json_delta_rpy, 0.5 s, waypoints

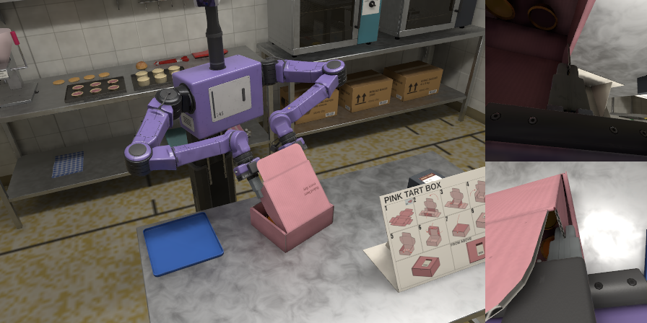R 485 -139 1010, 64 0 -77, -3 -100 -3, 2. L 484 70 1011, 64 1 -77, -5 100 -3, 2. Base. Camera 1356 -783 1838, -70 47 -54, 59 81 -7

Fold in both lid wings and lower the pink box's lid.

{"right": {"position": {"x": -20.7, "y": 0.0, "z": -48.5}, "rotation": {"roll": 0.5, "pitch": -18.2, "yaw": -0.2}, "grip": 0.00}, "left": {"position": {"x": -20.8, "y": -0.3, "z": -49.8}, "rotation": {"roll": -0.4, "pitch": -18.2, "yaw": 0.1}, "grip": 0.00}}
